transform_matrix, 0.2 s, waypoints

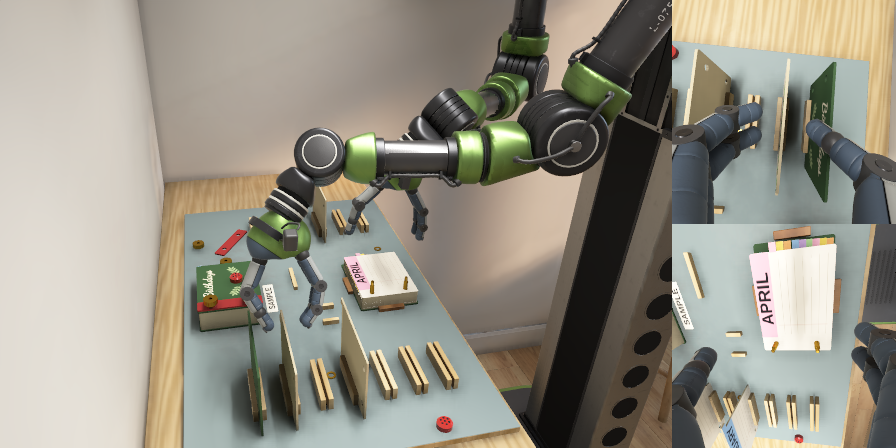R 420 -17 969, 15 0 -99, -99 -1 -15, 119, tips 0 -69 145, 12 68 147, -12 67 147. L 640 219 977, -1 47 -88, 100 0 0, 38, tips 0 28 146, 12 -27 147, -12 -27 146. Base. Camera 726 867 1484, -21 -85 -48, -97 23 1
right matrix: 0.005 -0.988 0.152 0.420 -1.000 -0.005 0.000 -0.017 0.001 -0.152 -0.988 0.969; gripper: 0.119; thumb: 0.000 -0.069 0.145; index: 0.012 0.068 0.147; middle: -0.012 0.067 0.147
left matrix: -0.002 1.000 -0.006 0.640 0.883 0.004 0.469 0.219 0.469 -0.004 -0.883 0.977; gripper: 0.038; thumb: 0.000 0.028 0.146; index: 0.012 -0.027 0.147; middle: -0.012 -0.027 0.146
base: 0.000 0.000 0.000

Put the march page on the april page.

right matrix: 0.006 -0.988 0.152 0.419 -1.000 -0.006 0.000 -0.017 0.001 -0.152 -0.988 0.970; thumb: 0.000 -0.069 0.146; middle: -0.012 0.068 0.147
left matrix: 0.002 1.000 0.005 0.640 0.883 -0.004 0.469 0.218 0.469 0.004 -0.883 0.962; gripper: 0.029; thumb: 0.000 0.023 0.146; index: 0.012 -0.022 0.147; middle: -0.012 -0.023 0.146
